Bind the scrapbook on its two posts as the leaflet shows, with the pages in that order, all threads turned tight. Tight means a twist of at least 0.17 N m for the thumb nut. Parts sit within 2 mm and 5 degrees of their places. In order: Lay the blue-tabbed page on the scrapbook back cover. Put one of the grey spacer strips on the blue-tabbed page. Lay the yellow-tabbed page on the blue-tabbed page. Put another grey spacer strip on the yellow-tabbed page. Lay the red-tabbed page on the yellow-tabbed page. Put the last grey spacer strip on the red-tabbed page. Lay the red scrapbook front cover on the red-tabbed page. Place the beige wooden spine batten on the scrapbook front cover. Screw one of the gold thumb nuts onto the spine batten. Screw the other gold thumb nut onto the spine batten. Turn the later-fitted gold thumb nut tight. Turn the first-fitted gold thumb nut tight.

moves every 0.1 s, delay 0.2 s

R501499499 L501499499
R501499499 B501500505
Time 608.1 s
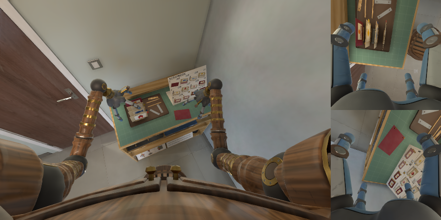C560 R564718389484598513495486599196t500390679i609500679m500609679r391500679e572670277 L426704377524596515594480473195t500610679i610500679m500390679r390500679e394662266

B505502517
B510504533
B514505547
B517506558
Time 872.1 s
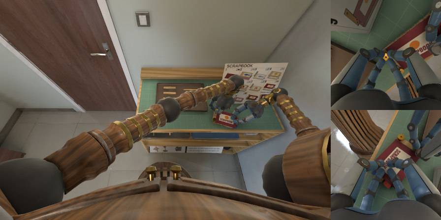C560 R620701348429564472517554582017t500482679i518499679m500518679r482500679e649626269 L593701368500600500591500458007t500513675i514501677m499486676r486500676e501617319

Rr479508507 L499502499500547500500t500485490i471499479m500527481r529500480
L499502499500547500500t500484489i470499478m500528480r530500479
L499502498500548500500i469499478m500529479r530500478e503492504
L499502498500548500500
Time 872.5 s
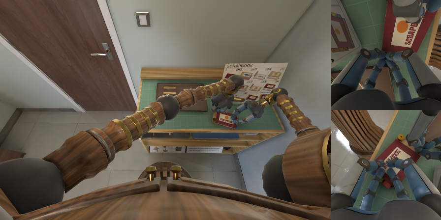C560 R620701348429564472517554582017t500482679i518499679m500518679r482500679e649626269 L593701368500600500540500408007t500513675i514501677m500486676r486500676e501616321

L499502498499547500500
L499502498499547500500
L499502498500548500500
L499502498500548500500
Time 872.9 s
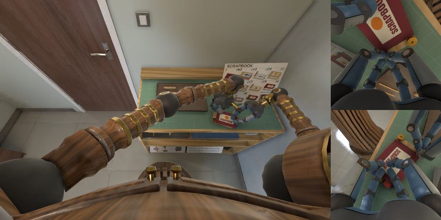C560 R620701348429564472517554582017t500482679i518499679m500518679r482500679e649626269 L593701368500600500469500405007t500513675i514501677m500486676r486500677e501614323

L498502498500547500500
L498502498500547500500e505493503
L498502498499548501500
L498502498500548501500
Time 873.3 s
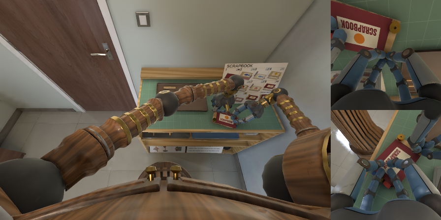C560 R620701348429564472517554582017t500482679i518499679m500518679r482500679e649626269 L594701368500600500413500450007t500513675i514501677m499486676r486501677e500612324

L498502498500547500500
Rr478508507 L498502499500547500500
L498502499500548501500
L498502499500548501500
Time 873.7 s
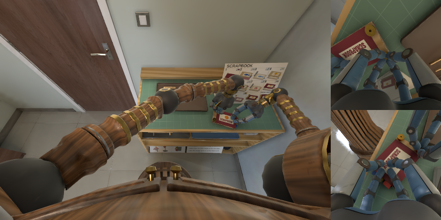C560 R620701348429564472517554582017t500482679i518499679m500518679r482500679e649626269 L594701368500600500402500521007t500513675i514501677m499486676r486501677e500611325

L498502499500547500500e504493501
L498502499500547500500
L498502499500548500500
L498502500500548500500
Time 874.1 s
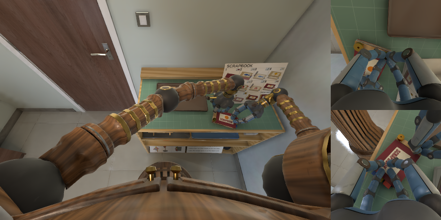C560 R620701348429564472517554582017t500482679i518499679m500518679r482500679e649626269 L594701368500600500441500581007t500513675i514501677m499486676r486501677e500609326

L498502500501547500500
L498501500501546500500
L498501500500533500500
L498501500500514500500
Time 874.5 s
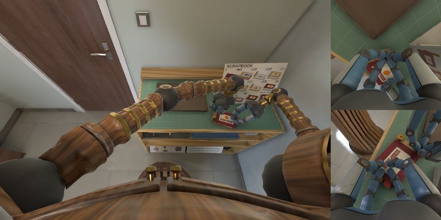C560 R620701348429564472517554583017t500482679i518499679m500518679r482500679e649626269 L593701368500600500510500600007t500513675i514501677m499486676r486501677e500608327

Rm498512504
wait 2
L499500500t500487491i475499482m501523483r525499482
L499498500t500499498i491499493m501507494r508499493e505495500
L499498499501485500500t500511503i508499501m501491501r492499501e504497500
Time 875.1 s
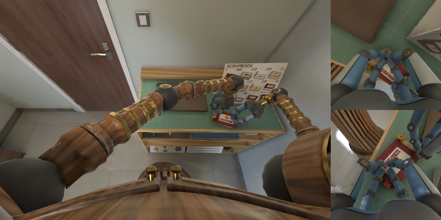C560 R620701348429564472517554582017t500482679i518499679m500518679r482500679e649626269 L593701368500600500522500597007t500513675i514501677m499486676r486501677e499608327

Rm498512505 L499498499500465500500t500514504i513499502m501487503r487499502
L499498499500455500500t500514504i514499503m500486504r486500503
L498500499500453500500t500506501i508500502m500493502r492500502
Rr478508507 L499499499500452500500t500501500i502500501r498500501
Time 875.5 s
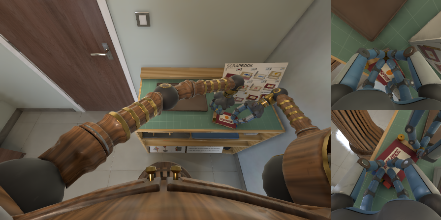C560 R620701348429564472517554582017t500482679i518499679m500518678r482500679e649626269 L593700368500600500488500599027t500524678i523500678m500477678r477500677e499608327

L499499499500452500500t500499500e507499496
L499500498500453500500
L499499499500453500500
L499499499500453500500
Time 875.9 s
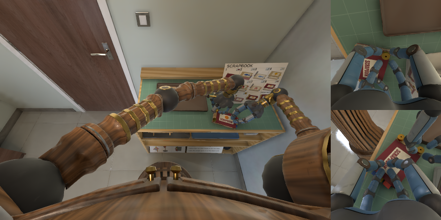C560 R620701348429564472517554582017t500482679i518499679m500518679r482500679e649626269 L593700368500600500425500566034t500527679i527500679m500473679r473500679e499609326

L499500499500453500500
L499500499500453500500e506499497
Rm498512506 L499499499500453500500
L499498499500453500500
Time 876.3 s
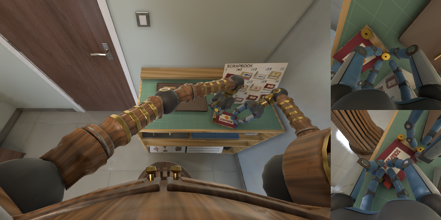C560 R620701348429564472517554582017t500482679i518499679m500518678r482500679e649626269 L593701368500600500400500499034t500527679i527500679m500473679r473500679e500611325

L499499499500453500500
L499500499500453500500
Rm498512505 L499500498500453500500
Rr478508508 L499499499500452500500e505500497
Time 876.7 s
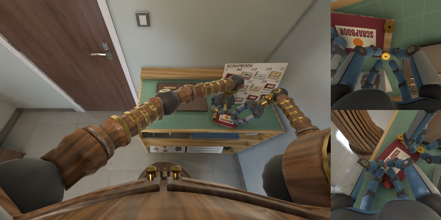C560 R620701348429564472517554582017t500482679i518499679m500518679r481500679e649626269 L593700368500600500426500433034t500527679i527500679m500473679r473500679e500613323

L499499499500452500500
L499499500500453500500
L499500499500453500500
L498500499501453500500
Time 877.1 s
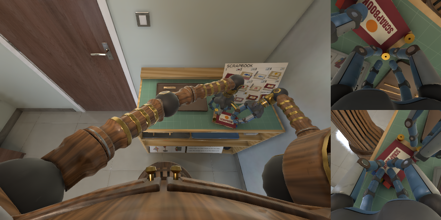C560 R620701348429564472517554582017t500482679i518499679m500518679r482500679e649626269 L593700368500600499490499401034t500527679i527500679m500473679r473500679e501614322

Rm498512504r479508507 L499500498501453500500
L500499499500453500500e505498496
L499499499500453500500
L499499499500453500500
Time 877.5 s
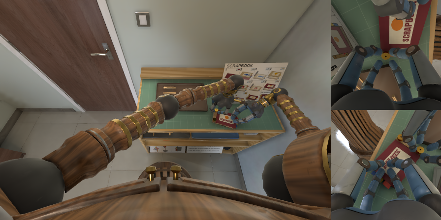C560 R620701348429564472517554582017t500482679i518499679m500518679r482500679e649626269 L593700368500600500558499419034t500527679i527500679m500473679r473500679e501616320

L499500498500453500500
Rr478508508 L498500499501453500500
L499501499501453500500e505500496
L499502499500467500500
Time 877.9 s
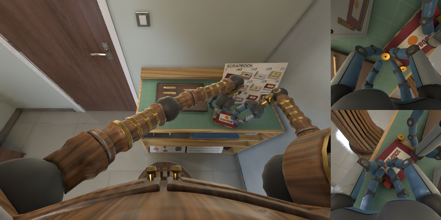C560 R620701348429564472517554582017t500482679i518499679m500518679r482500679e649626269 L593700368500600500598500478034t500527679i527500679m500473679r473500679e501619318

L499501499500487500500
hold
hold
Lt500499500i498500500m500501500r501500500
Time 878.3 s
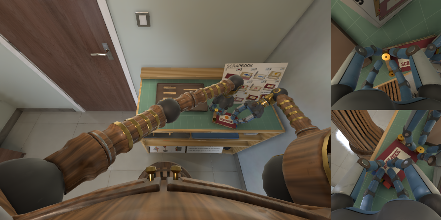C560 R620701348429564472516554582017t500482679i518499679m500519679r482500679e649626269 L593701368500600500599500517034t500527679i527500679m500473679r473500679e502619318

Lt500495500i494500500m500505500r505500500
hold
Rm497511505 Lt500495500i494500500m500505500r505500500
Lt500495500i494500499m500505500r505500500
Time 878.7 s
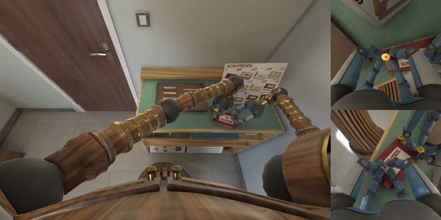C560 R620701348429564472517554582017t500482679i518499679m500519679r482500679e649626269 L593701368500600500599500516027t500523679i523500679m500476679r476500679e502619318

Lt500495500i494500499m500505500r505500500
Rm497511504 L499499499t500501500i499500499m500505500r506500500
Lt500497498i496500498m500503498r503500498
Lt500487492i481500489m500518489r518500489
